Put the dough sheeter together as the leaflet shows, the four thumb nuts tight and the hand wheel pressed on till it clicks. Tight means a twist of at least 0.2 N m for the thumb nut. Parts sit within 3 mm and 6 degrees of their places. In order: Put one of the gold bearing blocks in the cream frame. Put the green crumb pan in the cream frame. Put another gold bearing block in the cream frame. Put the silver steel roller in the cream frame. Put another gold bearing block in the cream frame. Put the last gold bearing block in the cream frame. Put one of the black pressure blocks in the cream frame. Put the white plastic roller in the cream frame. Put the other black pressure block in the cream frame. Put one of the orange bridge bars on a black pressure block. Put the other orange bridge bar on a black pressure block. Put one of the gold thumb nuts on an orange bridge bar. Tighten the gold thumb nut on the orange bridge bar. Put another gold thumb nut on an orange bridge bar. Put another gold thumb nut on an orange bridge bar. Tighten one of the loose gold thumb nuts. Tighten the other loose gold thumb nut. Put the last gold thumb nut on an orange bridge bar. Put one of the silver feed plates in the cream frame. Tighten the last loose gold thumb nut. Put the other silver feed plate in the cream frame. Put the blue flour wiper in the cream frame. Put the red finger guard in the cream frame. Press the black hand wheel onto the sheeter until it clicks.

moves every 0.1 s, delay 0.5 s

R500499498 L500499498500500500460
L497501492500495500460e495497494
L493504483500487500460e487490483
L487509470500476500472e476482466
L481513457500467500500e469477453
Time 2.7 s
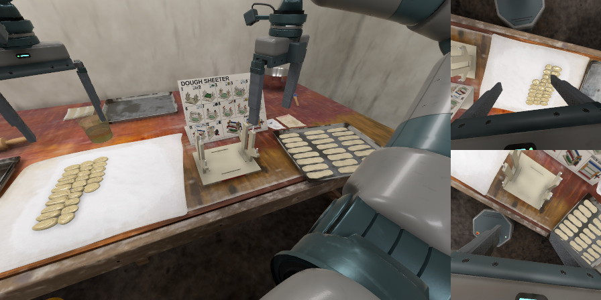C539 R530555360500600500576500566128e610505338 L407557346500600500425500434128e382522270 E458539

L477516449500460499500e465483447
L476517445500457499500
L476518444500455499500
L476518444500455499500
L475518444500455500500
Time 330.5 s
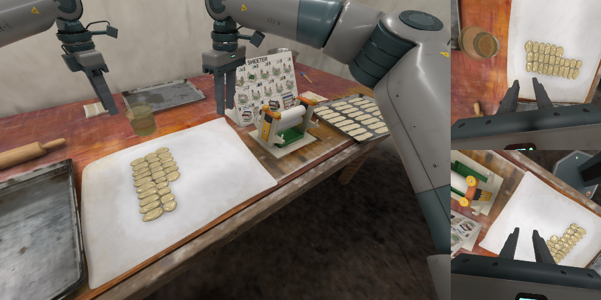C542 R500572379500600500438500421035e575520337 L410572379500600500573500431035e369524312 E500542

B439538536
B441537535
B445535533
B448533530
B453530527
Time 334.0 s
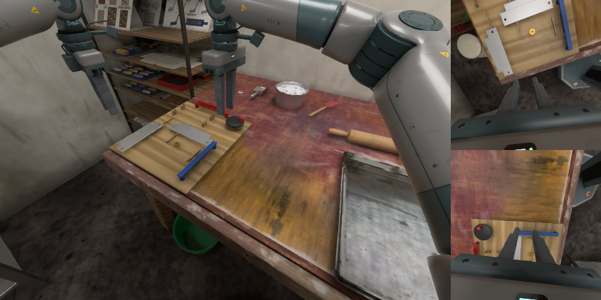C542 R500572379500600499438500421035e577520332 L410573379501600500573500431035e370524309 E500542

hold
hold
hold
hold
hold
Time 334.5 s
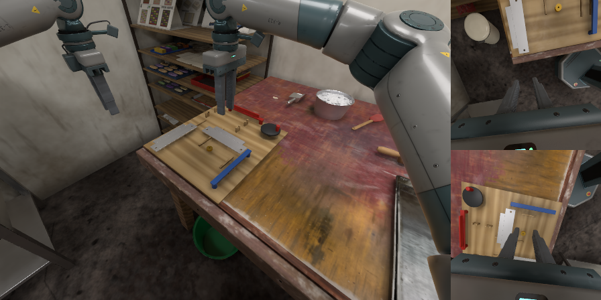C542 R501572379501600500438500421035e574520335 L411573379501600500573500431035e368524308 E500542

hold
hold
hold
hold
hold
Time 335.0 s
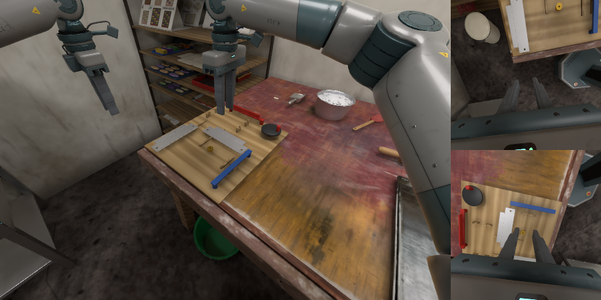C542 R500572379500600500438500421035e572520336 L410573379500600500573500431035e366524309 E500542

R496509503500502500525
R491520507500505500500
R482538515500508500500
R475552521500512500500
R469562526501514500500
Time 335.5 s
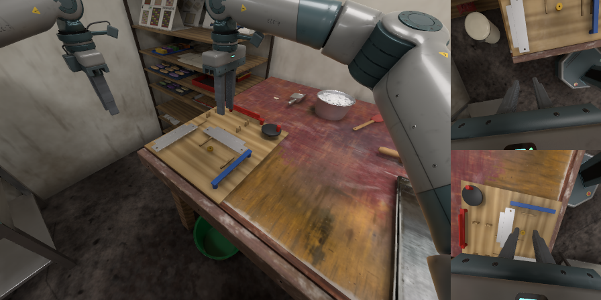C542 R500572379500600500438500421035e572520336 L410572379500600500573500431035e366524309 E500542

R469566526501515500500
R473566521501512500500
R481564515501509501500
R489556508
R496544504
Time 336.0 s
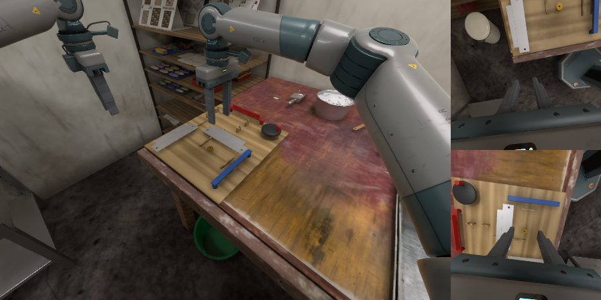C542 R494585385500600499431500428060e566526338 L410572379500600500573500431035e366524309 E500542

R499527501
hold
R501504499501500500500
hold
hold
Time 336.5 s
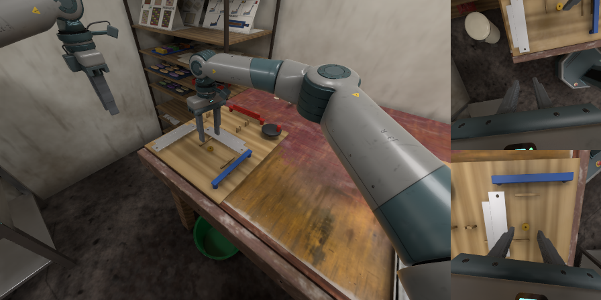C542 R485611392500600499421500438060e554541341 L410573379500600500573500431035e366524308 E500542

hold
R501506499500499500480
R501514498
R502522498
R502525498500499500500
R502521499
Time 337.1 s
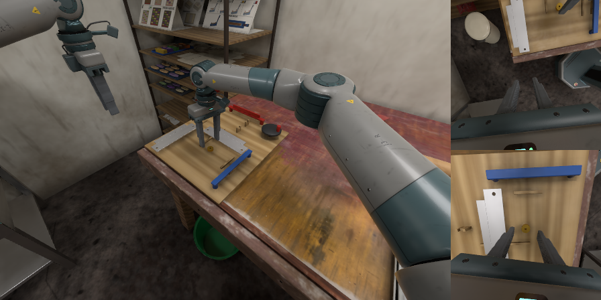C542 R485616393500600500421500438060e553545342 L410572379500600500573500431035e366524308 E500542

R501516499
R501508499
hold
hold
R501499499500500500460
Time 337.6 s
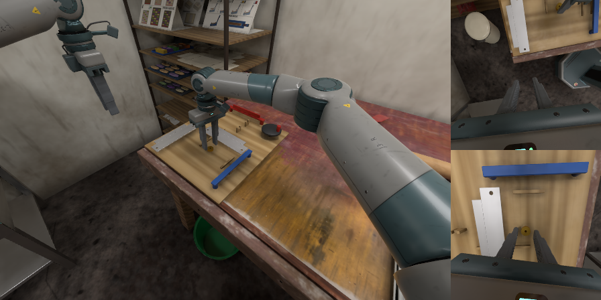C542 R485622393500600500422500438040e554549342 L410573379500600500573500431035e366524308 E500542

hold
hold
hold
hold
hold
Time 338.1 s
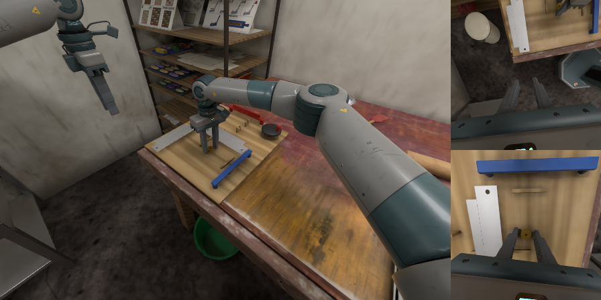C542 R485627393500600500422500437040e553551342 L410573379500600500573500431035e366524308 E500542

R501491498 L507504505500500500540
R501481498 L513510512500500500540
R501462499 L523520524500500500540
R502447499 L532528534500500500513
R507437498500499500500 L538535541
R512438496500496500500 L541537545
R517451495500484500500 L542538546501499501500
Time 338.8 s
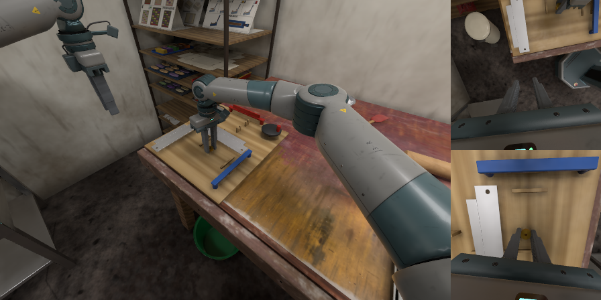C542 R485626393500600500422500437025e553551342 L411573380500600500573500431047e366524309 E500542

R520466494500471500500 L542538546
R525477493500461500500 L539540544
R530481492500456500500 L536543539
R534480492499455500500 L526548529
R536481491499455500500 L517550517
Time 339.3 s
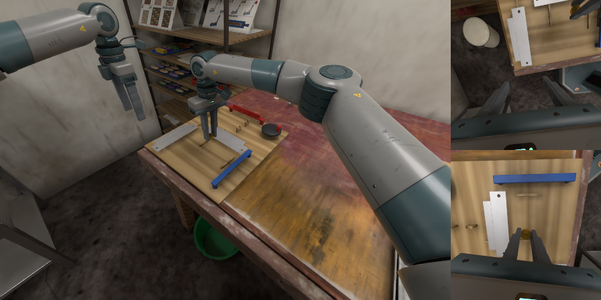C542 R486607392500600500423500436025e555540341 L422584393501600499573499431088e379529321 E500542

R536481490499455500500 L508546508501500500500
R535481490500455500500 L503537502
R535481491500455500500 L501523500
R536481491500455500500
R536481491500455500500
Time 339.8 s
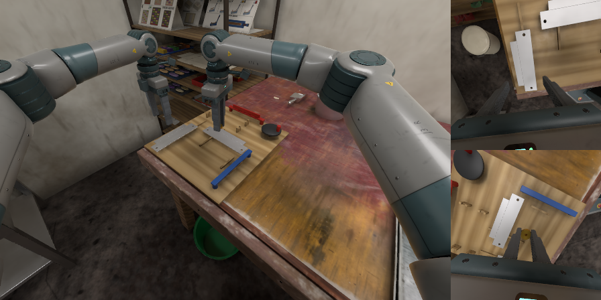C542 R496596390500600501464501407024e566534340 L437601410500600499573499432088e399538334 E500542

R536481491500454500500
R535480491500454500500e527494492
R536481491499455499500
R536481491500455499500
R535481491500455499500
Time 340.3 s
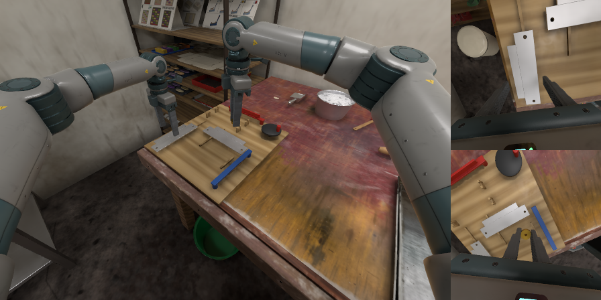C542 R510588386499600501527501404024e580532338 L439616413500600500573500432088e401545336 E500542

R535481491500454500500e526488487
R534481491500455500500e525486486
R532482491500459500500e522487487
R527485492500465500500e518491489
R518490495500477499500e510494493
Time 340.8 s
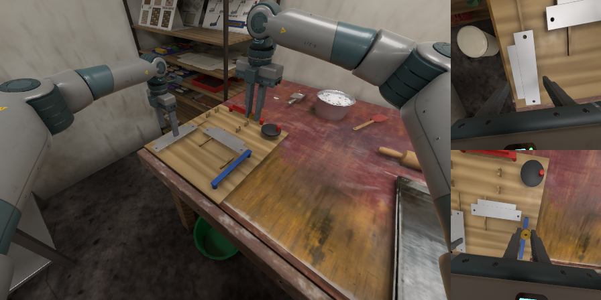C542 R525581383500600501579501439024e593530334 L439616413500600500573500432088e401546336 E500542

Re503496497
hold
hold
R500499498
hold
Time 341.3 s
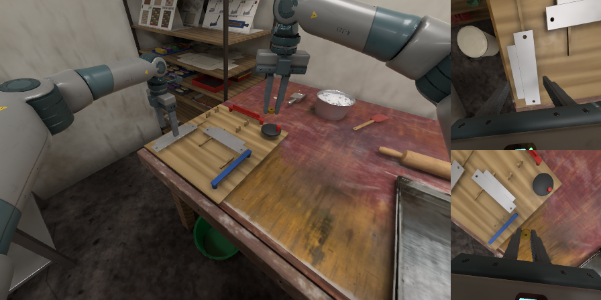C542 R538574380499600501600501496024e604525328 L439616413500600500573500432088e401546336 E500542

hold
hold
L499499498
hold
hold
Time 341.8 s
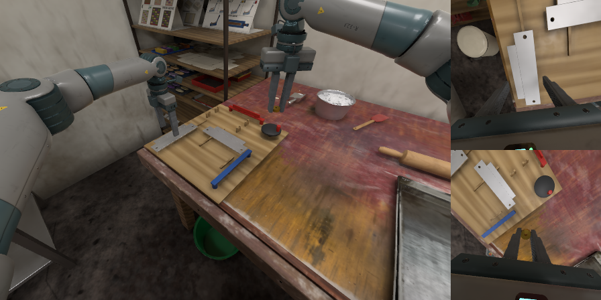C542 R540573379500600501600500506024e605524327 L439616413500600500573500432088e401545336 E500542

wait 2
L500506499
L500514499
L500523499
L500526499
L500523499
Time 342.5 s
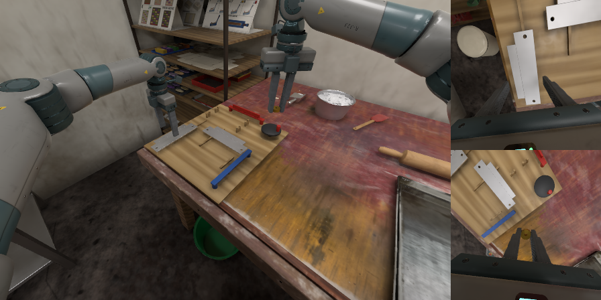C542 R540573379500600501600500506024e605524327 L439616412500600500573500432088e401545336 E500542

L500517498
hold
L500503498
hold
L500500499500500500460
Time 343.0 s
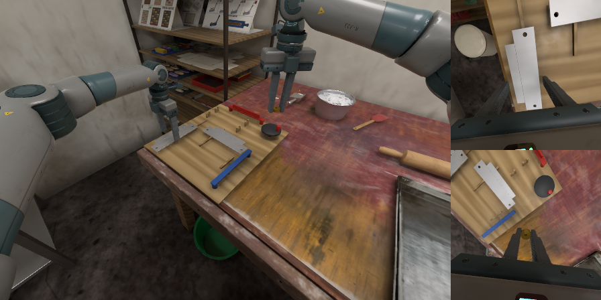C542 R540573379500600501600500506024e605524327 L439623413500600500573500432088e401549336 E500542

L500499499500500500460
L500499499500500500460
L500499499500500500490
L500499499500500500490
L500499499500500500490
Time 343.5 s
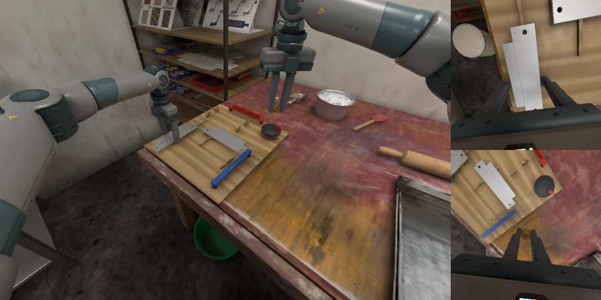C542 R540573379500600501600500506024e605524327 L439627412500600500573500432085e401551336 E500542

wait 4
L501490499e504494500
L501480498e504489501
L501460499e505477500
L501443497e504470498
L505432489501501500500e499465496
L511429478501503501500
L519435462500505502500
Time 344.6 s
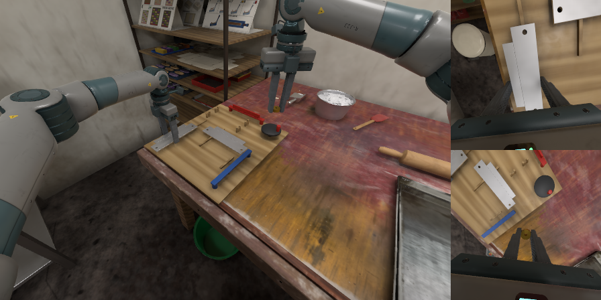C542 R540573379500600500600500506024e605524327 L439626412500600500573500432073e401551336 E500542

L526442448500507503500
L531448439500508503500
L533450435500509503500
L534451435499509503500
L533453437499509503500
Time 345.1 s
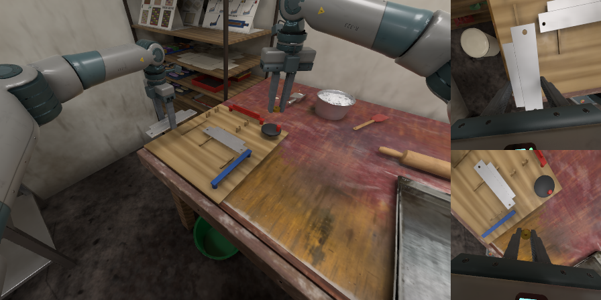C542 R540573379500600500600500506024e605524327 L441603409499600501572501431073e399539334 E500542

L527460447499507502500
L521469459499505502500
L512481475499503501500
hold
L502497495
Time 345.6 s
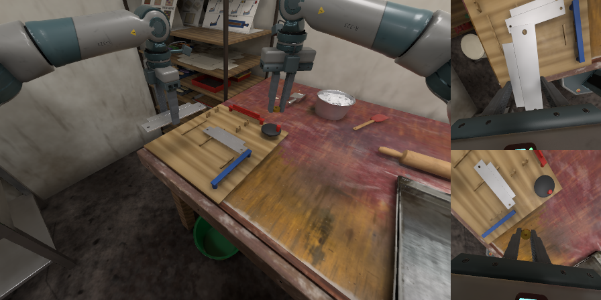C542 R540572379500600500600500506024e605524327 L453582385495600502563505423073e393525328 E500542

hold
hold
hold
B498499499
B494496497
